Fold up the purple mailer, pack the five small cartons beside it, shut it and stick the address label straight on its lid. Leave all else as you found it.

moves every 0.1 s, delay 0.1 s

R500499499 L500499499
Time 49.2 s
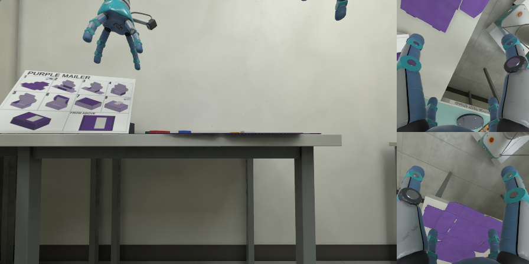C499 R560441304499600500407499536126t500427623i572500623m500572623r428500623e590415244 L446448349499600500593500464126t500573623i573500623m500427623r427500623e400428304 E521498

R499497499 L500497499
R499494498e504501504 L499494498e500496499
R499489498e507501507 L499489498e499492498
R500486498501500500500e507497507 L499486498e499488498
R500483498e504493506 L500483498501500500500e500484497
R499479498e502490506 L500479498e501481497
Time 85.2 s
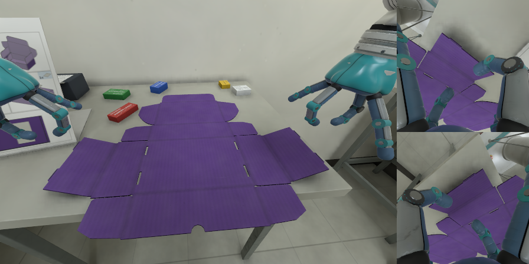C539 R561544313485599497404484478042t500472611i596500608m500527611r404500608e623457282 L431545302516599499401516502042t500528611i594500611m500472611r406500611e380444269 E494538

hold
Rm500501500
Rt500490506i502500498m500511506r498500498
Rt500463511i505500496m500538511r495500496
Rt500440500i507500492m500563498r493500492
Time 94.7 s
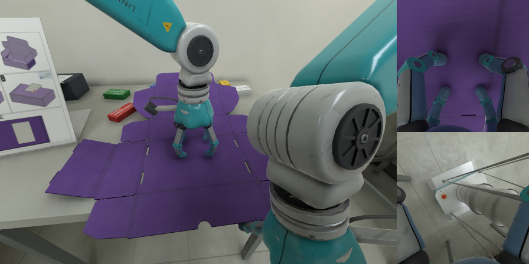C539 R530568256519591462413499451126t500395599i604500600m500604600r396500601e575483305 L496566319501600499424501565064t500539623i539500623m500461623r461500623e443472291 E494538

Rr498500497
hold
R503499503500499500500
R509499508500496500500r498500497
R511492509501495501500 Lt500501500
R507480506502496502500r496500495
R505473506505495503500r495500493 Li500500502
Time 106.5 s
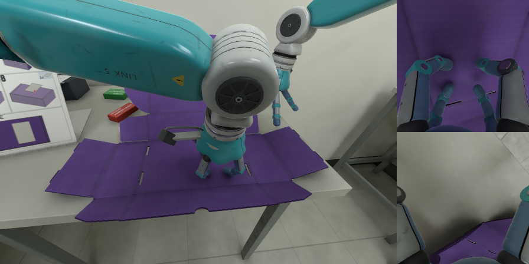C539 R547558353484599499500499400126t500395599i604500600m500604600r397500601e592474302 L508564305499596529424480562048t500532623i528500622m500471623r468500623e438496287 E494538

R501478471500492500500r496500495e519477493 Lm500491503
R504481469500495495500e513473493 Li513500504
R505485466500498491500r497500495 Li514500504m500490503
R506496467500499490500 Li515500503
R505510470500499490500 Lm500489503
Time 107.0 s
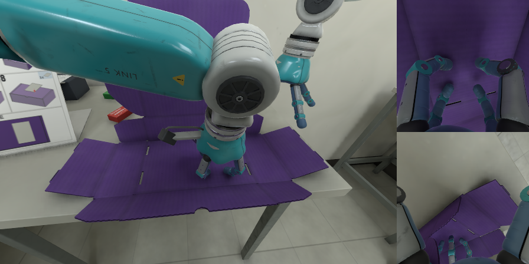C539 R547549336491600498509499400126t500395599i604500600m500604600r396500600e601462299 L508564305499596529424480562048t500532623i528500623m500471623r468500623e438496287 E494538

R504523475500499492500r497500495 Li516500503
R503530481 Li517500503m500488503
R503531483500499498500e496513503
R504529481e495512503 Li518500504m500487503
R503515492 Li519500503m500486503
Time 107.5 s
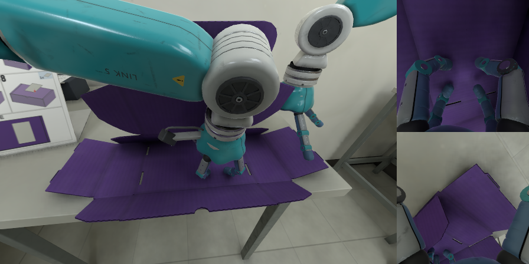C539 R549561325498600499509499400126t500395599i604500600m500604600r395500598e601464299 L508565305499596529424480562048t500532623i529500622m500471623r468500623e438496287 E494538

R501497510 Li520500503
R500488525r498500497 Lm500485503
R499487534 Li521500503
R501494537 Li522500503m500484503
R504502537
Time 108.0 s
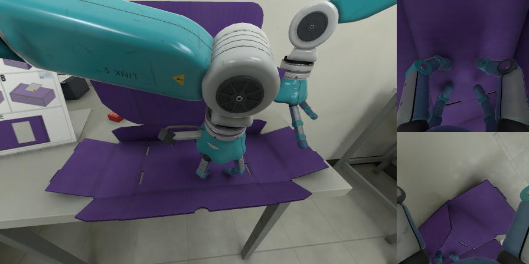C539 R549558335499600498510498400126t500395599i604500600m500604600r395500599e598464300 L508564305499596529424480562048t500532623i529500622m500471623r468500623e438496287 E494538

R512508533 Li523500503m500483503
R521510526r498500497e497511501
R529508519501501499500r499500499 Li524500503m500483503
R533504515501501498500 Lm500483503
R526502509r499500499 Li524500503m500482503
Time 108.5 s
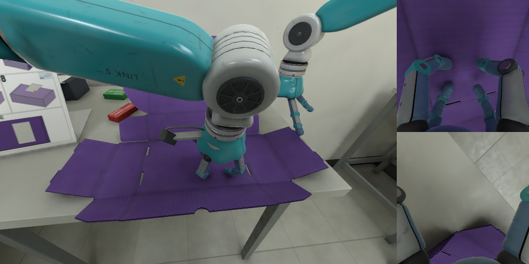C539 R559563349501600498509498400126t500395599i604500600m500604600r396500600e595471301 L508564305499596529424480562049t500532623i530500622m500470623r468500623e438496287 E494538

R512500504
R502500501500500499500 Li525500503
Lm500481502
R500499500 Li526500503
R510497501500501498500
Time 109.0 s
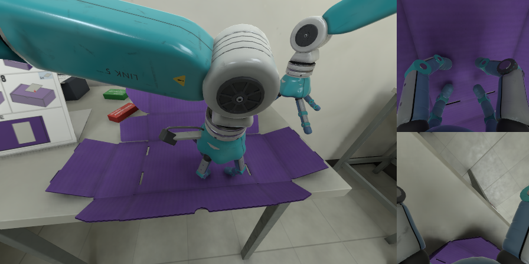C539 R564563350502600498509498400126t500395599i604500600m500604600r396500600e597472301 L508564305499596529424480561049t500532623i530500622m500469623r468500623e438496287 E494538

R524493502501502496500 Li526500503m500481502
R528485492501505494500 Li526500503
R522475475500508493500e521469489 Li527500503e499506498
R511472462500510494500e518465489
R501477455499512495500
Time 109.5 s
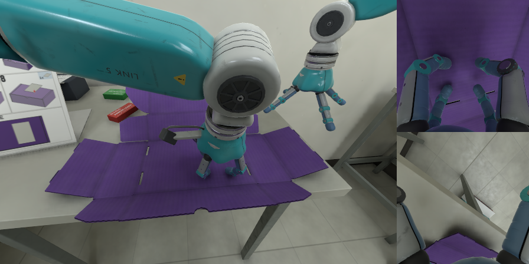C539 R574555344511599499500499400126t500395599i604500600m500604600r396500600e604465297 L508564305499596529424480561051t500532623i531500623m500467623r468500623e438496287 E494538

R493484452499513496500 Li527500502
R488490451499513496500 Lm500484503
R485492450499513496500
R484493450498513497500 Lm500485503
R484492451498514498500e497491499 Li528500502
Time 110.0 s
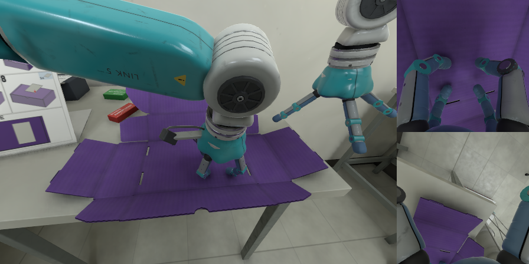C539 R569549317518598494476499403126t500395599i604500600m500604600r396500600e610454292 L508564305499596530424480561052t500532623i531500623m500467623r468500623e438496287 E494538

R484492451499514497500
R483493450499513497500 Lm500486503
R482494451498513497500 Lt500501500i529500502m500485503
R479496452498514497500 L495502501499500501500
R475499455498514497500e475505515 L492488504497500501500i530500501m500485502
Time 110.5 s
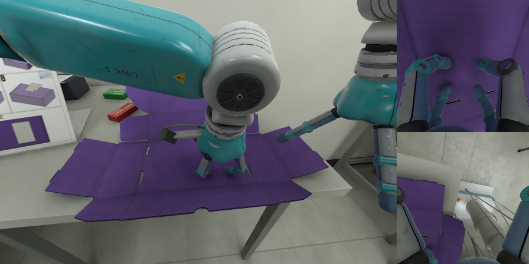C539 R560545290520597488453498412126t500395599i604500600m500604600r396500600e607450293 L508564305499596529424481562053t500532623i532500624m500466624r468500623e438496288 E494538

R471502456498514498500e468508518 L489484510494500500500t500502500i528500499m500487500r497500500
R468503456498514498500 L486489519490500499500t500505500i508500498m500499498r495500500
R468504457497514497500 L483497523487500499500t500498499i497500499m500502498r505500498
R468504458497514497500 L483501524485500498500t500504500i501500499m500496498r496500500
R468505458498514498500 L485505521487500498500i494500499m500503499
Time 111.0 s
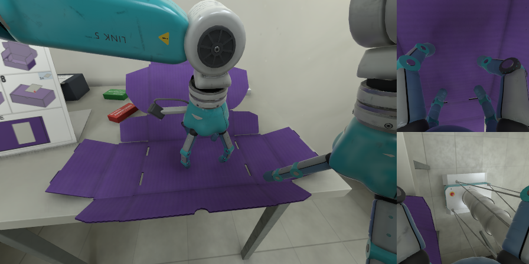C539 R544547267521595478432498426126t500395599i604500600m500604600r396500600e590456302 L501560313500599512424492564066t500534623i557500624m500454624r467500622e433493288 E494538

R468507458498513498500 L488512516490500499500i491500499m500504499
R472516467498511498500 L493514509494500499500i490500499m500504499
R478527480499509499500 L497512504i489500500m500505500
R484528498500506501500 L500509501500500500500t500498500i495500500m500503500r502500500
R491519516 L501508499t500494499i493500500m500509499r508500498
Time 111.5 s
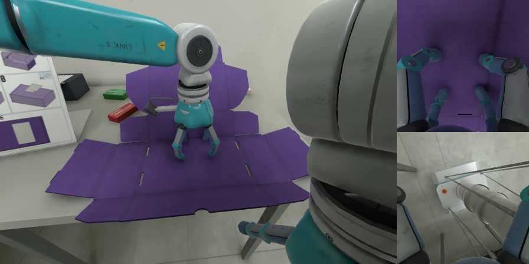C539 R529557251519594472419499441126t500395599i604500600m500604600r396500600e569471306 L497566319502600499423502564067t500538623i546500623m500458623r462500623e433496287 E494538

R496510520501501501500e504500500 L501509499t500490498i487500499m500514498r514500497
R499503511 Lt500489497i484500498m500515497r516500496
R499500504 Lt500491498i485500499m500509498r507500498
R500499501 L501508499t500499500i488500500m500502500r498500501
Lt500505502i492500501m500495502r492500503
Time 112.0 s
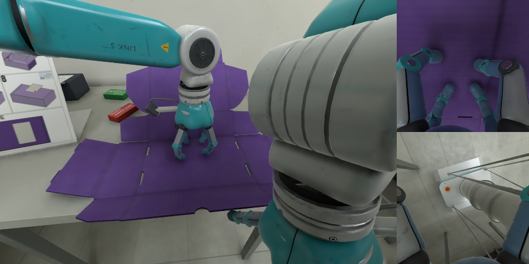C539 R527561257518594472418499443126t500395599i604500600m500604600r396500600e569474306 L497567319500600498423501564043t500529621i545500621m500473620r476500620e435496288 E494538

R501493505501499501500 Lt500506502i494500501m500494502r491500502
R502485513503497502500 Lt500507502i495500501m500493501r491500502
R504482521505495504500 Li496500501m500493501r491500502
R505485525506493506500 Lt500507502r492500502
R504491527507492506500r498500497 Li496500501m500495501
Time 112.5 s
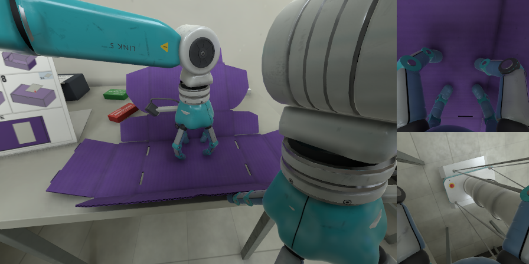C539 R528555263515596478421498438126t500395599i604500600m500604600r397500601e572468306 L497567320500600498424501565050t500531621i546500622m500468622r470500621e434496288 E494538

R503496529508492506500 L501508500r493500502
R503501529507493506500r495500493 Li497500502
R503505530506494507500r492500490 Li497500501m500496501
R502509529506495506500r491500488 Lt500506501
R501512528506495506500r490500487 Lr494500501
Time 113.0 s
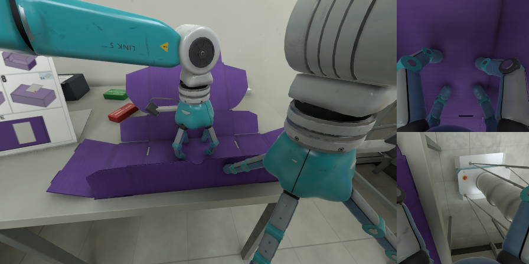C538 R530556278506599491431498427126t500395599i604500600m500604600r401500605e581463305 L497566320500600499424501564053t500532622i545500622m500466622r469500622e434496288 E494538

R500513525505496505500r489500486
R501514522504497505500r490500486
R501505506501500501500
R500490487497504497500e492493501 Le499505499
R498481473495507494500 Li498500501
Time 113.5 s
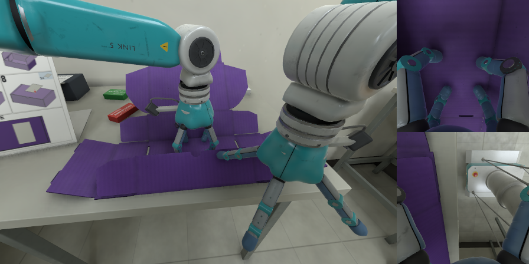C539 R530560286501600497436498423126t500395599i604500600m500604600r395500599e586465304 L497566320501600499424501565054t500533621i546500622m500466622r468500621e434496288 E494538

R498481467493509492500r493500490
R498485465492509492500
R497489463491509492500
R504490473495503495500
R514488490500494500500r495500493
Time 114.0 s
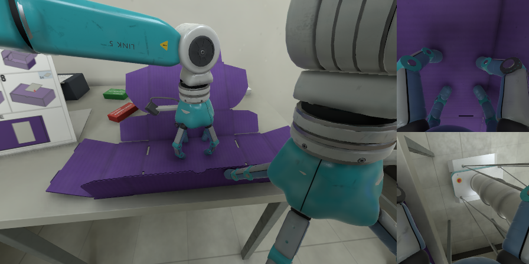C539 R529552267512598484425498434126t500395599i604500600m500604600r395500599e577462306 L497566320501600499424501565054t500533621i546500622m500466622r467500621e434495288 E494538

R521487505503487504500r498500497
R524487511505484506500i500500501m500500501r500500501
R518490518505485507500t500507506i491500508m500491508r509500508
R509494526504487507500t500511510i487500511m500487511r512500511
R503497531503488507500i488500508m500487509r513500509
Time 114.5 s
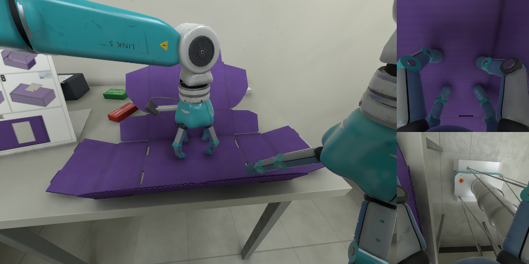C538 R538546272506600494443498418126t500402606i597500607m500598606r402500607e589455302 L497566320501600499424501565054t500533621i546500622m500466622r467500621e434495288 E494538

R502497533503489507500i494500504m500494504r506500504
R502497532503489507500t500500498i496500503m500496503r505500503
R502498533503489507500t500506503e517492491
R502498533504489507500t500499500i490500506m500490506r510500506
R502498532504489507500t500502501i498500501m500499501r501500501
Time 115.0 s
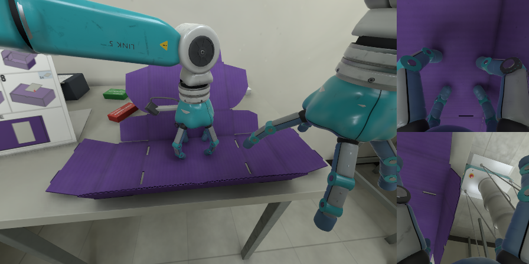C539 R539545290494600499462497408126t500410612i588500614m500588613r412500613e600450297 L497566320501600499424501565054t500533621i546500622m500466622r467500621e434496288 E494538

R502498532503489507500t500503501i501500499m500501499 L497500497t500506501m500496501r494500501
R501498531503489507500t500504502 L490488495t500509502i499500501m500492501r491500502
R498499528504489508500 L483486493t500510501i502500501m500490501r489500501
R496500523504490508500 L479495491t500508500m500491500r491500500
R489504512503492508500 L483509491t500505500i502500500r494500500
